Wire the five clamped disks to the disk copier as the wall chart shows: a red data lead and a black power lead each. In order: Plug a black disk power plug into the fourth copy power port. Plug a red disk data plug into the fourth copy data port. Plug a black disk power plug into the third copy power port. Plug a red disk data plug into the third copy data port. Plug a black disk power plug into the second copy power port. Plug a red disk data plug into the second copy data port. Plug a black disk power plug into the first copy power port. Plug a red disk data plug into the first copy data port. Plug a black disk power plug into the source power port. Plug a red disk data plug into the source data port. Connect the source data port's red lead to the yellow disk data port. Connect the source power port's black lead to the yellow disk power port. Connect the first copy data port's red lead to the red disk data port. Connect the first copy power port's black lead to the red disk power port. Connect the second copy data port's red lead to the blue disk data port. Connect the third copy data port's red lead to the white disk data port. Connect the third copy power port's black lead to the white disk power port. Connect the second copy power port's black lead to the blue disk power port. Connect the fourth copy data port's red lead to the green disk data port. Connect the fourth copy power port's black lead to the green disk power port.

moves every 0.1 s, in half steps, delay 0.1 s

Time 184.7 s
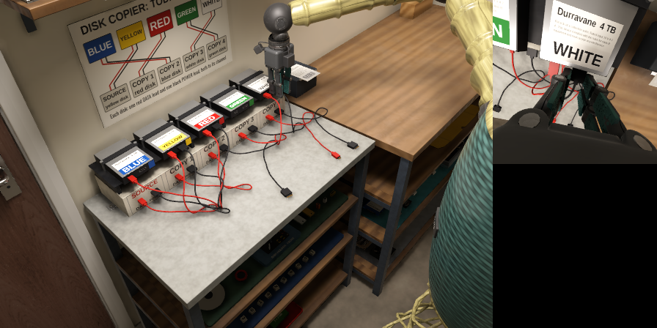C540 R518675552500600500573500569023e638602555

R501500497500500500510
hold
hold
hold
hold
hold
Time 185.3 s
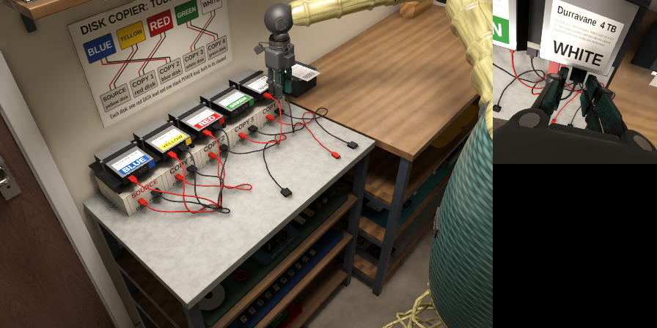C540 R519675552500600500573500569033e638602555

R499492498
R500486496
R506472487
R513460473500500500506
R517464450500494500500e517502500
R517476429500484500500e513504499
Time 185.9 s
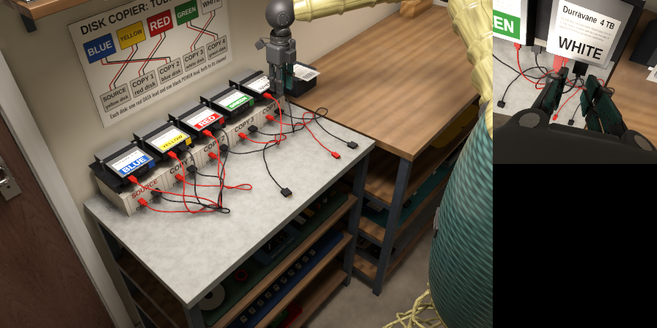C540 R521668548500600500572500569039e641602555

R512494418500458500500e499498498
R505504414500430500500e491496499
R499512412501414497500e481494501
R498520413501406497500
R494524414500402500500
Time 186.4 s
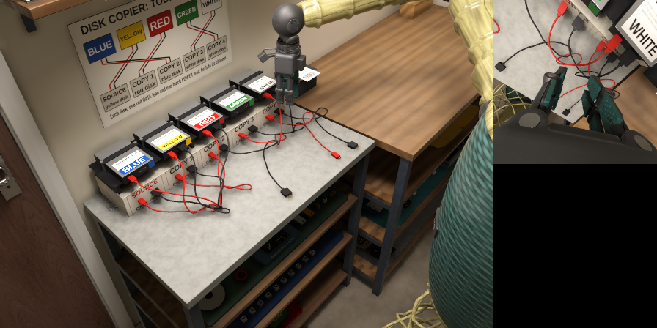C540 R523669525500600501522499598039e638600555

R493524417498400501500
R493528417499396498500e457494500
R489530418500394500500e450498498
R487532419500394500500e449488497
R487532419500394500500e442490495
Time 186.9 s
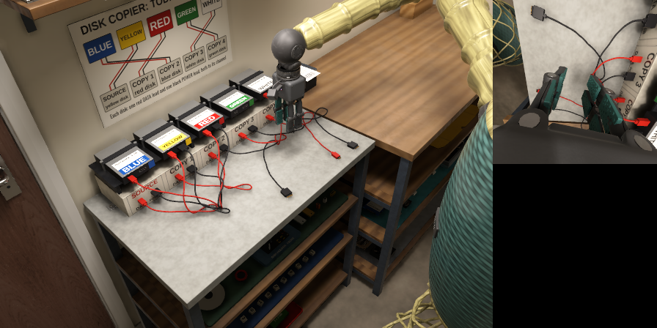C540 R521677502500600501430500572039e625597554

R485534420500396500500e437494493
R485538424498402501500e436496491
R484540427498408501500e434498490
R485540431498414501500e433500488
R487540441500428500500e440504489
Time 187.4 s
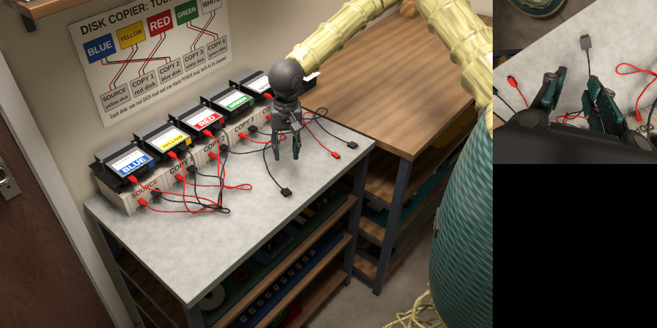C540 R517687481500600500401500485039e606595551

R488538453501444502500
R491532467499466503500
R494526479498484501500
R497518488
R500512494
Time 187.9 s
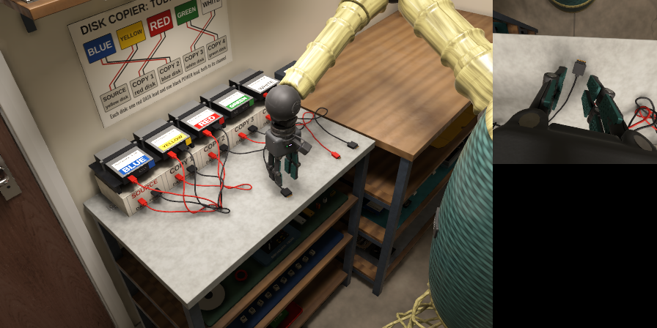C540 R514696471500600500414501449039e596597548

R501506497
hold
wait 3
R500500500
hold
hold
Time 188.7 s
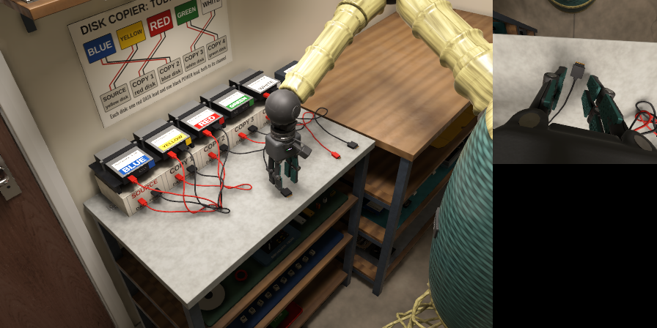C540 R514697471500600500413500450039e596597548

R496512501500500500496
R493524505
R495530504e493518503
R498528501e495518504
R500520500
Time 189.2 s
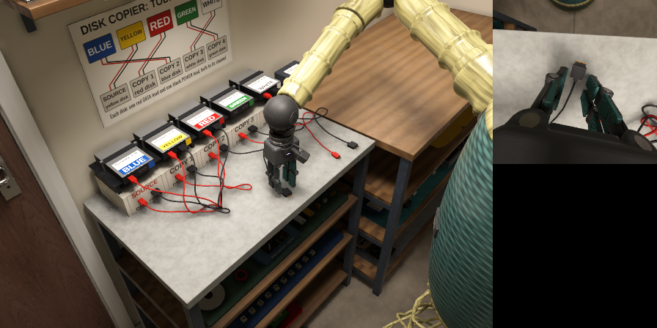C540 R513703472500600500413500450035e594600549

R499514498
R499508498
hold
hold
R501500497500500500465
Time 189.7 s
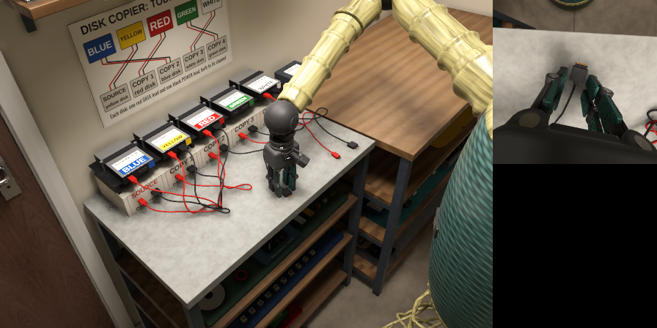C540 R513705472500600500413500450035e593601549

hold
hold
R500500500
hold
hold
R500494500
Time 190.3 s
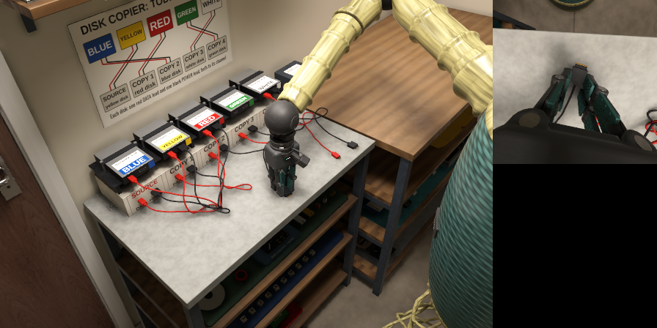C540 R514706472500600500413500450023e593601549

R497484499
R495464498
R490444496500504500500e507478497
R477426492500526500500e498468490
R463420489500550500500e484460483
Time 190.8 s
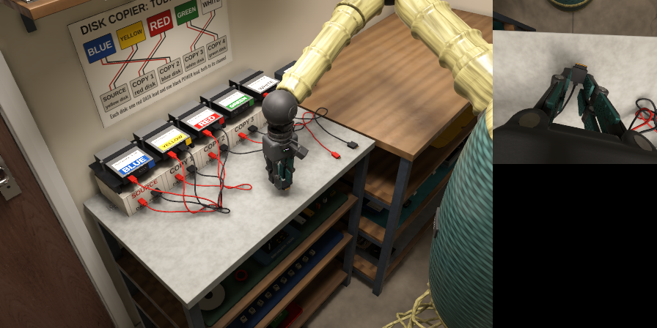C540 R511693471500600500409500458023e594595548

R448424482500570500500e469456476
R435432478499584498500e453454469
R426440476499594498500e441454461
R421452475499598498500e437456456
R415460476500602500500e436458452
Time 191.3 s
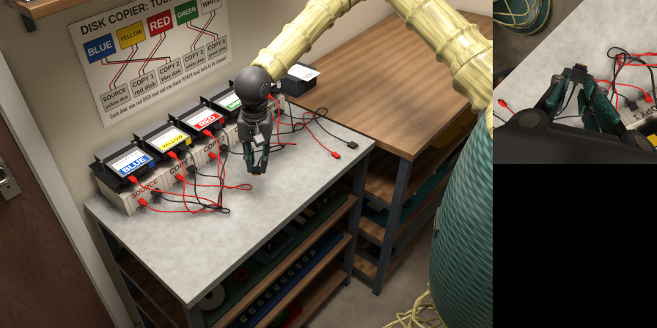C540 R493676465501600500407501537023e581583538

R411466475499604503500e434458447
R409474476498606501500e433462445
R409480476500606500500e431468441
R407486477500604500500e432472437
R406490479501602502500e433474434
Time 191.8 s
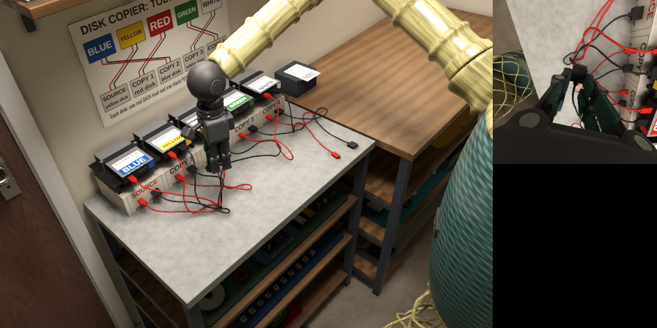C540 R467669459501600500483500598023e562573522

R405494484501598502500e433482434
R404500486501594502500e436490435
R404508491501588502500e436500435
R410514495501576502500e440508440
R423518501499550503500
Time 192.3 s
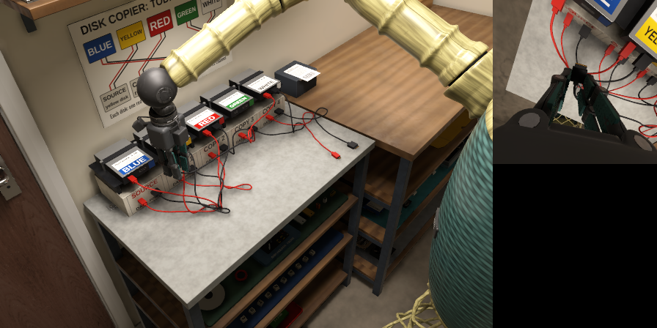C540 R441669455501600500563499577023e543572503

R437518510499524503500
R454518514501510502500
R468516513
R480512510
R490508508
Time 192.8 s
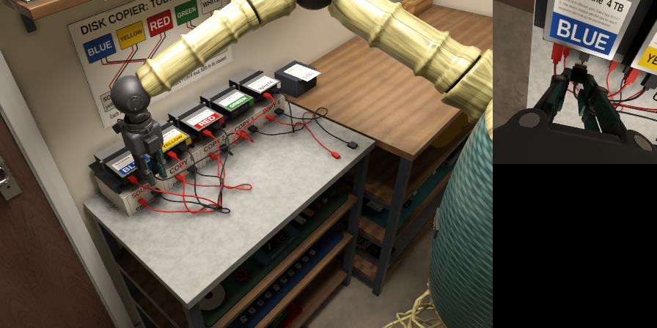C540 R429673458500600500572500569023e535577497

R496504506
R498502501
Re500506504
R500500500
hold
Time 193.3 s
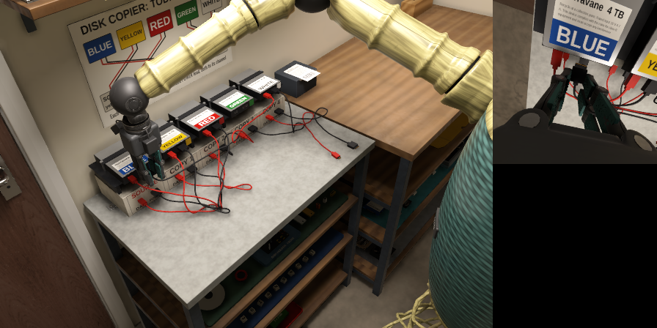C540 R428674459500600500572500570023e535578498

hold
hold
R498500501502502499500
R495502504501504497500
R491502506
R490500508
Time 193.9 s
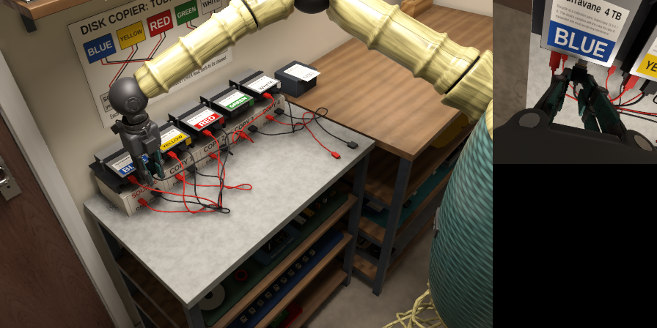C540 R427674459501600501573499568023e534579497

R492500507
R492500507
R489500511503500501500
R487500516
R487500516
